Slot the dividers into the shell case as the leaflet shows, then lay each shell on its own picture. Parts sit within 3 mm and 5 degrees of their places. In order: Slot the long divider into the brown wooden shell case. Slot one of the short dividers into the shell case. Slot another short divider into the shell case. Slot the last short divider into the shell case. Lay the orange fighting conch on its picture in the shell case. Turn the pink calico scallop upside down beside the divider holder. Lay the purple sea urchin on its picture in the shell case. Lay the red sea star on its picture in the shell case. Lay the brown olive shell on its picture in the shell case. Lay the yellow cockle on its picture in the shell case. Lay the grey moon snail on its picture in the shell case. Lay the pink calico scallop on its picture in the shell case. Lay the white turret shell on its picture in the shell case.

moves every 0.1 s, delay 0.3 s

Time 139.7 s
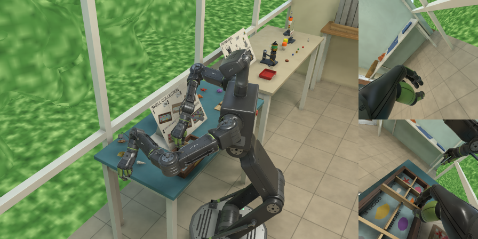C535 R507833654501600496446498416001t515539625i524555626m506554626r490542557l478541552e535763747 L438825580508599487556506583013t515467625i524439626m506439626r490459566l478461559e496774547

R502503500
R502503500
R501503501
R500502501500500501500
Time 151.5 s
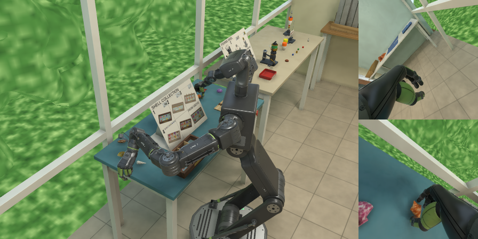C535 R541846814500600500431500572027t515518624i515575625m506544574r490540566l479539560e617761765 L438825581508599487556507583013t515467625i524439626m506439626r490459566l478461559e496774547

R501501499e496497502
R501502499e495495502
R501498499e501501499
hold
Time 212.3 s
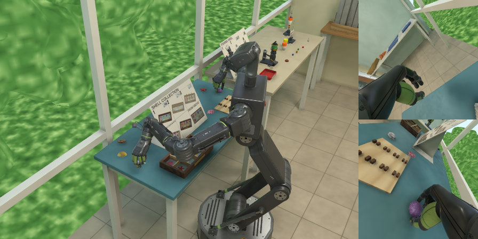C535 R580847836500600500431500428026t515518625i515575625m506543575r490541566l478539560e615785787 L453825604508599487556507583013t515467625i524439626m506439626r490459566l478461559e511774571

Rt500506499i501493499m500500497r500500497l501500498
hold
Rt500508498i500492498m500500497l501500497
Rm500500497r500500497l500500497
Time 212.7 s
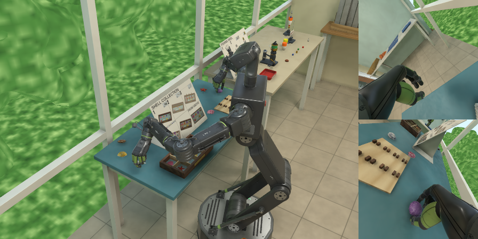C535 R580847836500600500431500428024t515520625i515573626m506543574r490541566l478539560e615785787 L453825604508599487556507583013t515467625i524439626m506439626r490459566l478461559e511774571

Rm500500497
Rm500500497r500500497l500500498
Rm500500497r500500497l500501498
R501497498
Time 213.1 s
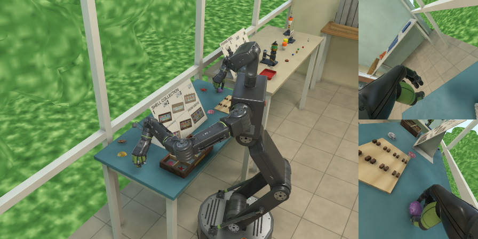C535 R580847836500600500431500428023t515520624i515572625m506543570r490540562l479539556e615785787 L453825604508599487556507583013t515467625i524439626m506439626r490459566l478461559e511774571

R501489498m500500497r499501498l500501498
R501479499
R501468497
R499463493m500501499r500501499l500501499
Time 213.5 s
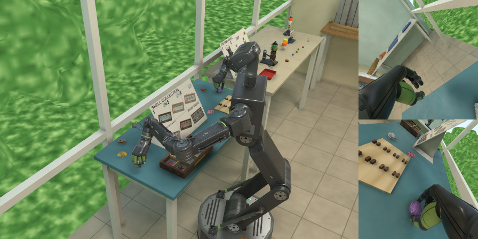C535 R580846836500600500431500428023t515520624i515572625m506543567r490540559l479540554e616785787 L453825604508599487556507583013t515467625i524439626m506439626r490459566l478461559e511774571

R496470480500498501500e524504493
R494482466500496501500
R493490457500494500500e528515485
R491495448500493500500e528510485
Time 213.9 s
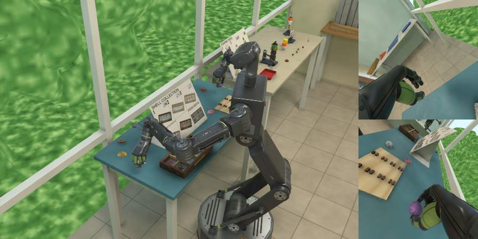C535 R580833834500600501431500427023t515520624i515572625m506544564r490542558l478541552e623781788 L453825604508599487556507583013t515467625i524439626m506439626r490459566l478461559e511774571

R488498441499492500500e525513483
R488499439499492500500
R487499440499492501500
R487499440499491501500
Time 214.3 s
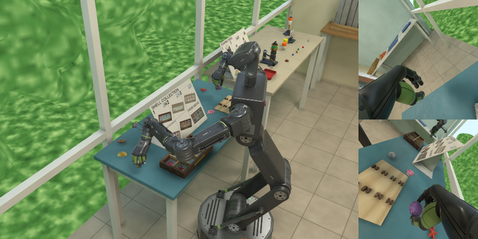C535 R576830814500600502438501421023t515520624i515572625m506544564r490542557l478541552e635787781 L453825604508599487556507583013t515467625i524439626m506439626r490459566l478461559e511774571

R487500439498491500500
R487500439498492500500
R487500439499492501500
R486499440499491501500
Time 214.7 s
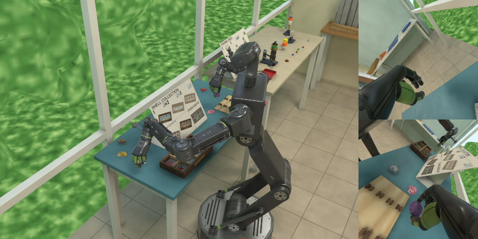C535 R570829788500600502449502414023t515520624i515572625m506544564r490542557l478541552e642793774 L453825604508599487556506583013t515467625i524439626m506439626r490459566l478461559e511774571

R484499441499491501500
R481499441499491501500
R480500441499491501500e474501513
R479500442499492500500e464507511
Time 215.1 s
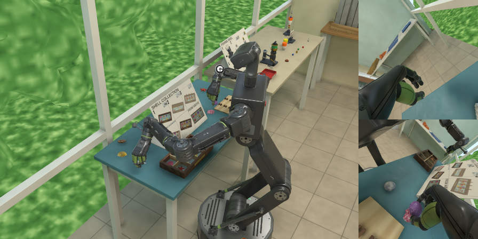C535 R564830762500600502461502408023t515520624i515572625m506544564r490542557l478541552e643795773 L453825604508599487556507583013t515467625i524439626m506439626r490459566l478461559e511774571

R477499443499492501500e455512509
R476498445499491501500e448520502
R476499446499491501500
R474499445499491501500
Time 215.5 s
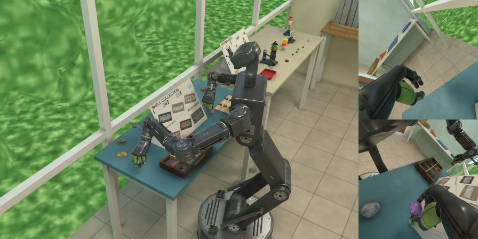C535 R555830737500600502473502404023t515520624i515572625m506544564r490542557l478541552e631796778 L453825604507599487556507583013t515467625i524439626m506439626r490459566l478461559e511774571

R473499445499491501500
R472498446500490501500
R472499446500490501500
R471499447500491500500
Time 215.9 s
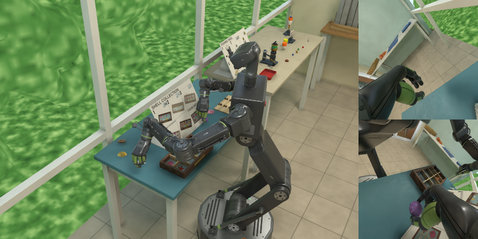C535 R544830714500600501486501401023t515520624i515572625m506544564r490542557l478541552e607807775 L453825604507599487556507583013t515467625i524439626m506439626r490459566l478461559e511774571

R472499448500491500500
R472498448500491501500
R472499448499491501500
R473500450499492501500e460492461
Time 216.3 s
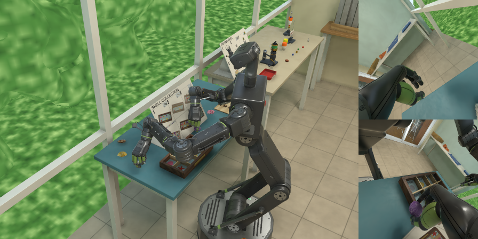C535 R530830691500600502500502400023t515520624i515572625m506544564r490542557l478541552e580816759 L453825604508599487556506583013t515467625i524439626m506439626r490459566l478461559e511774571

R476503456500493501500e465486471
R482507468500495501500e477489479
R489510481499497501500
R496509492
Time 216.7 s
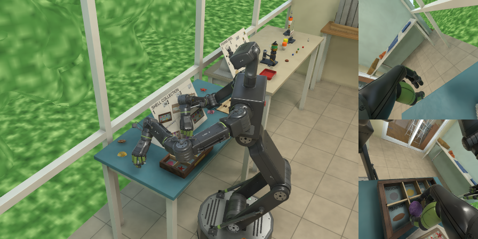C535 R518830668500600502513502401023t515520624i515572625m506544564r490542557l478541552e559815741 L453825604508599487556506583013t515467625i524439626m506439626r490459566l478461559e511774571

R500506499499499501500
hold
R501500501
hold
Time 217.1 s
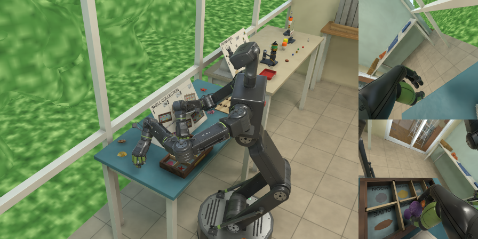C535 R513834660500600502518502402023t515520624i515572625m506544564r490542557l478541552e553812734 L453825604508599487556506583013t515467625i524439626m506439626r490459566l478461559e511774571

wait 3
R501499502
R501499503
R502499502
hold
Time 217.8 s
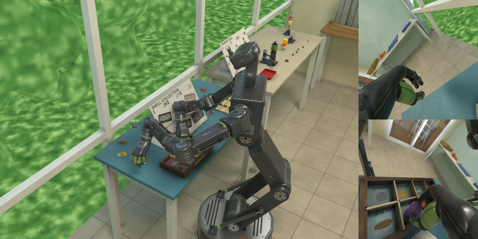C535 R513835660499600501518501402023t515520624i515572625m506544564r490542557l478541552e553812734 L453825604508599487556506583013t515467625i524439626m506439626r490459566l478461559e511774571

hold
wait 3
R501503501500499500500
R502508502499497500500
R502511502
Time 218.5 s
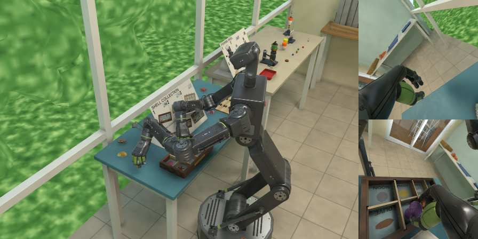C535 R513835661499600501518501402023t515520624i515572625m506544564r490542557l478541552e554813735 L453825604508599487556506583013t515467625i524439626m506439626r490459566l478461559e511774571

R502513501500499500500
R502512501
R501509500
R501507500
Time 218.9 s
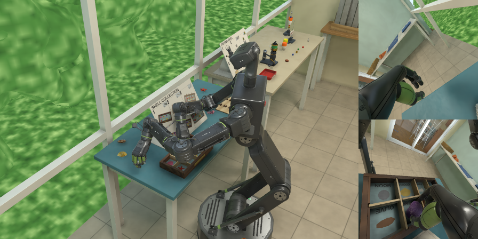C535 R514838661499600500521501402023t515520624i515572625m506544564r490542557l478541552e555813735 L453825604508599487556506583013t515467625i524439626m506439626r490459566l478461559e511774571

R501505501
R501503501
hold
R501501501t499507499i502492499
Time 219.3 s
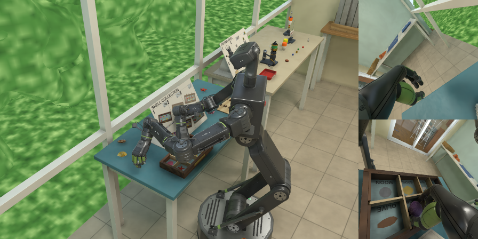C535 R514843661499600501521501402023t515520624i515572625m506544564r490542557l478541552e556815735 L453825604508599487556506583013t515467625i524439626m506439626r490459566l478461559e511774571

hold
hold
hold
Rt499503500i500496500 L505490499500504500500
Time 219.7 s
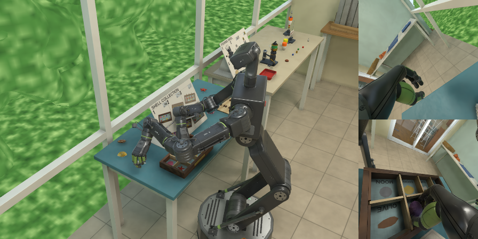C535 R514844661499600501521501402023t516521624i515573625m506544564r490542557l478541552e556815735 L453825604508599487556506583013t515467625i524439626m506439626r490459566l478461559e511774571

R500498501t500499500i499500500 L509480496501510501500
R501490501t500497500i500502500 L515467493503517501500
R501480502 L520456490504523501500
R501469505 L522449489504526501500
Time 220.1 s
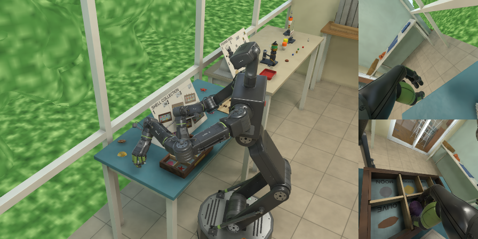C535 R514844661499600501521501402023t516521624i515573625m506544564r490542557l478541552e556815735 L454824604507599487558506581013t515467625i524439626m506439626r490459566l478461559e511773570

R502461511499502500500m500500501r500500501l500500501e489484513 L524446488504528501500
R503459525499505500500m500499505r500499504e493480528 L524445488504529500500
R505461538500507501500m500499507l501497503 L524446488504529499500
R505463544500508501500t499499500m500499507l500499503 L523447489504528499500
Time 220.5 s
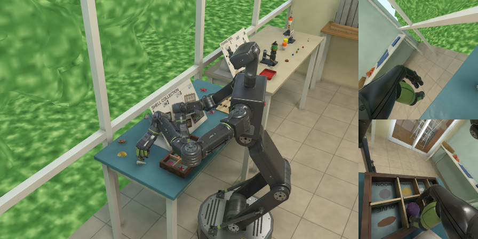C535 R514837662499600501521501402026t516519624i515575625m506544564r490542557l478541552e554813736 L461806599502600491581504559013t515467625i524439626m506439626r490459566l478461559e521765554

R505463546500508501500m500500505r500500502 L521449489504526499500
R505463547500509501500i499501500r500500502l500500502 L517459491503521499500
R505464547500509501500r500500502 L512471493503516499500
R505464547500509500500i500501500m500500501r500500502l501500502 L507482496502510499500
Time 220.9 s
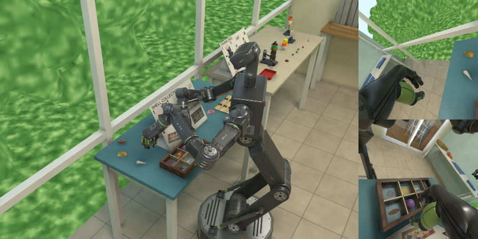C535 R515819676497600500511501401026t516518624i515575625m506543571r490541561l478539555e554805749 L471783594499600496598502519013t515467625i524439626m506439626r490459566l478461559e537757540

R504463547500509500500r500500502 L504490499501505499500
R505464547500509501500r500500502l500500502 L503495500
R505464547501509501500e517471531
R506463547501509501500r500499501e519469530
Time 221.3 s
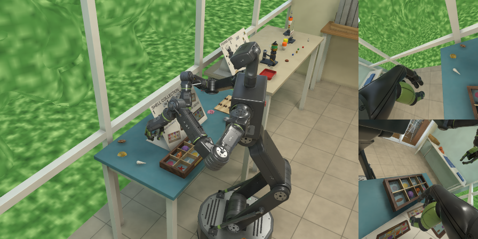C535 R517803697495600500497500400027t515518624i515576625m506543574r490541563l478540557e560798764 L476770591499600500600501494013t515467625i524439626m506439626r490459566l478461559e545754536

R505463547500509501500l501500501e522467528
R505465547500509501500e525467526
R505466549501509501500l501499501e524471521
R507472551501510501500e532474520
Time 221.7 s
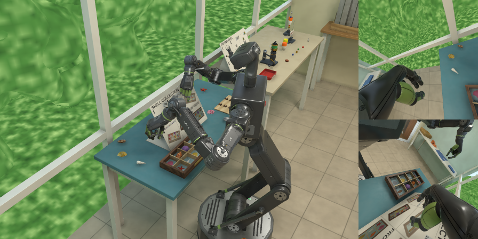C535 R519787717493600502483500401027t515518624i515576625m506543574r490541565l478540559e568786777 L477769591500600501600500493013t515467625i524439626m506439626r490459566l478461559e545754536

R509479554501511502500e537477518
R511489556501511502500
R512498557501512502500
R512507557501512501500
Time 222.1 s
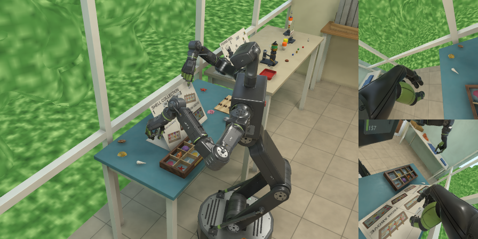C535 R522773739492600503469500405027t515518624i515576625m506543574r490540566l479539560e580773787 L477769590500600501600500493013t515467625i524439626m506439626r490459566l478461559e545754536

R513513555501512501500
R514520553501512502500 L500499500
R514524551502511502500
R514528549502511501500
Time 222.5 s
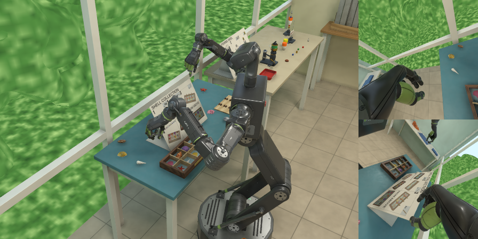C535 R527772764490599505453500412027t515518624i515576625m506543574r490540566l479539560e599767792 L477769591500600501600500493013t515467625i524439626m506439626r490459566l478461559e545754536

R514531547502511501500
R514534545502510502500
R514535543502510502500
R514536543501510501500
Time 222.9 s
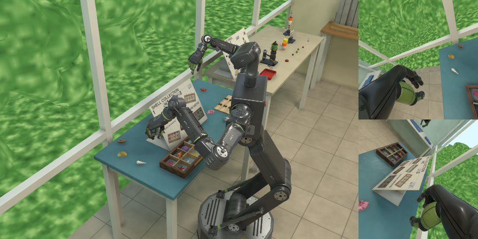C535 R533782786489599508438500421027t515518624i515576625m506543574r490540566l479539560e620756792 L477768591500600500600500493013t515467625i524439626m506439626r490459566l478461559e545754536

R514537543501510501500
R514538542502510501500
R514537542502510501500
R514537541502509501500
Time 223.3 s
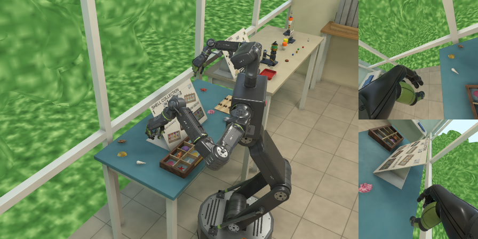C535 R539798806489599511427499432027t515518624i515576625m506543574r490540566l479539560e627746790 L477769591500600500600500493013t515467625i524439626m506439626r490459566l478461559e545754536

R514537541502509500500
R513537539502509500500
R511535535502509501500
R508530525502506501500
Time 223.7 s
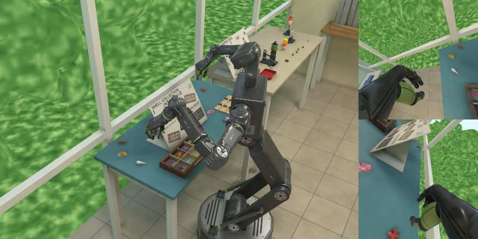C535 R545815825489598515418499443027t515518624i515576625m506543574r490540566l479539560e625750791 L477769591500600500600500493013t515467625i524439626m506439626r490459566l478461559e545754536

R506523515501503500500
R503514506501502500500
R501507501
R500502499
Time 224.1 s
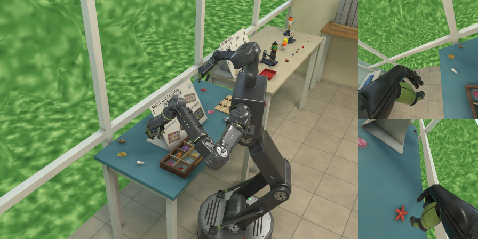C535 R549830841490598518412499453027t515518624i515576625m506543574r490540566l479539560e619761792 L477768591500600500600500493013t515467625i524439626m506439626r490459566l478461559e545754536

hold
R500498499
hold
hold
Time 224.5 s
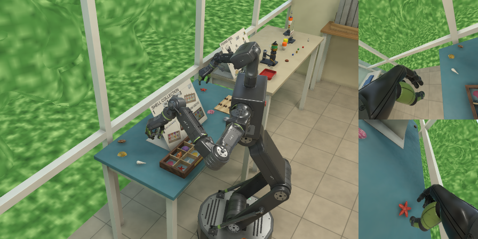C535 R550835843490598518411499455027t515518624i515576625m506543574r490540566l479539560e617764792 L477768591500600500600500493013t515467625i524439626m506439626r490459566l478461559e545754536

hold
R500498498 L501500498
hold
L501500498
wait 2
R501508499500501500500t500504500i500496500
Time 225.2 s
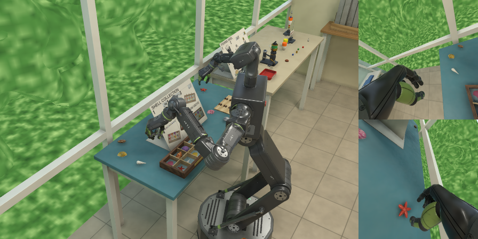C535 R550835842490598518411499455027t515518624i515576625m506543574r490540566l479539560e618764792 L477769591500600500600500493013t515467625i524439626m506439626r490459566l478461559e545754536

R501518500m500500499l500500499
R500525500500502500500m500501500l500501500
R500525500t500503500i500497500
R500518499t500499500i499500500m500500501
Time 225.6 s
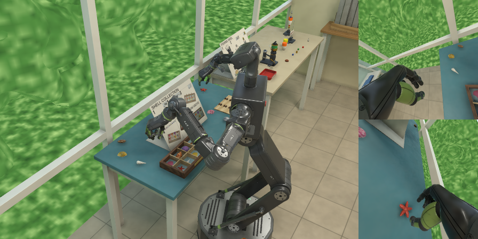C535 R550838842490598518410499456025t515519624i515574625m506543574r490540566l479539560e617765792 L477769591500600500600500493013t515467625i524439626m506439626r490459566l478461559e545754536

R500509499t500503499i500496499m500500499l500500499
Rt500499500i500501500m500500501l500499500
R501503499
Rt500499501m500500501
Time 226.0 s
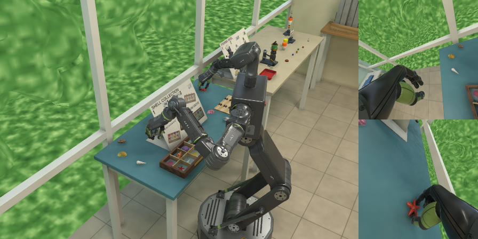C535 R550847843490598518410499457021t515522624i515572625m506544574r490540566l479540560e614771791 L477769591500600500600500493013t515467625i524439626m506439626r490459566l478461559e545754536

hold
Rt500503501i500497501
R500502499t500504500
R500501499t500505500i500495500
Rt500506500i500493500
Rt500505500i500493499
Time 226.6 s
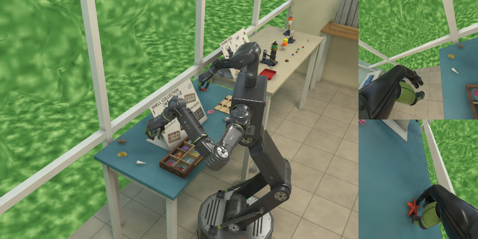C535 R550847843490598519410499457020t515523625i515571626m506544574r490540566l479539560e614771791 L477769590500600500600500493013t515467625i524439626m506439626r490459566l478461559e545754536

R502500500t500505500i500493500
Rt501501499i501496499
Rt501505498i501492498m500500499l500501499
Rt501508498i501490497m500500497r500500497l501500497
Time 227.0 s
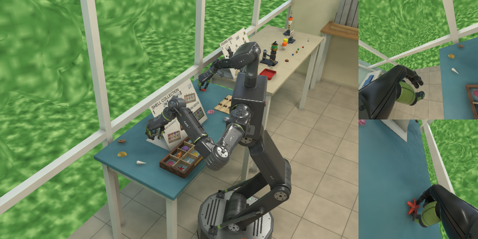C535 R550847843490598519410499457013t514528625i515567626m506544574r490540566l479539560e614771791 L477769590500600500600500493013t515467625i524439626m506439626r490459566l478461559e545754536

R501500499
Rm500500497r500500497l501500497
Rm500500497r500500497l501500497
Rm500500497r500500497
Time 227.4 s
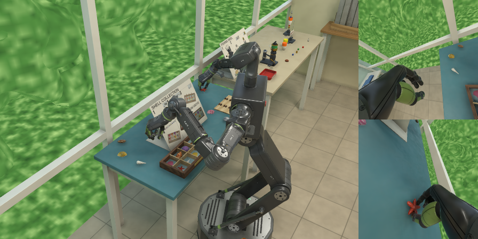C535 R550847843490598519410499457012t515528624i515565626m506544573r490540564l479539558e614771791 L477769591500600500600500493013t515467625i524439626m506439626r490459566l478461559e545754536

Rm500500497r500500497l500500498
hold
R501498499m500500497r500501498l500501499
R501490499
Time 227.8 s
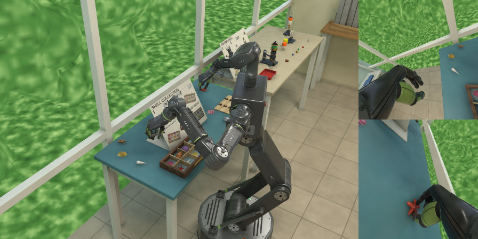C535 R550847843490598519410499457011t515528624i515565626m507544569r490539560l479539554e614771791 L477769591500600500600500493013t515467625i524439626m506439626r490459566l478461559e545754536

R500480500t501506499i501493499m500500497l500501499
R500467500t501504499i501495499m500500499r499502500
R499458499t501505499m500500501l500500501
R498451500m500500502r500501501
R496448502m500500502
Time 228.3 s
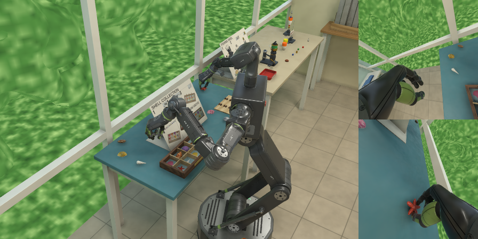C535 R550843843491598519410499457012t515528624i515565626m507544566r491540559l479540553e616768792 L477769591500600500600500493013t515467625i524439626m506439626r490459566l478461559e545754536

R494444504
R492441504
R491439505
R491440503
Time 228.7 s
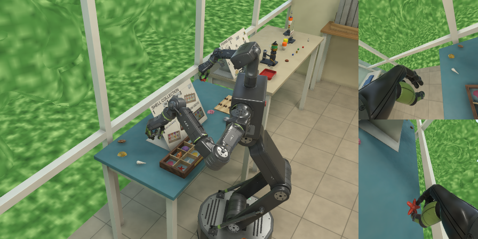C535 R549823843490598519410500457012t515528625i515565626m507544567r490541559l478540554e620759792 L477769591500600500600500493013t515467625i524439626m506439626r490459566l478461559e545754536

R491441499500499500500
R490442492500498500500t500506499r500500501
R488449477500496499500t500508498i500493498
R487457462500494499500i501493498m500500499r500500499
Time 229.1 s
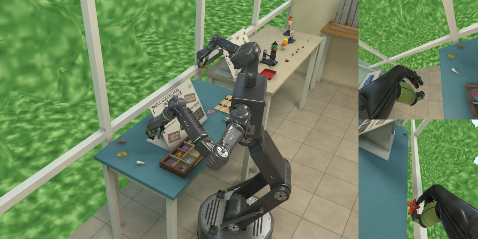C535 R545797845490598519410499457012t515528625i515565626m507544567r490541560l478540554e615760793 L477769591500600500600500493013t515467625i524439626m506439626r490459566l478461559e545754536

R487468451500492500500t501509498i501492498l500501499
R488477445500492501500t500507498
R489486442500491500500t501508498m500501499r499501499l500501499
R489491441499491500500m500501498r499501499
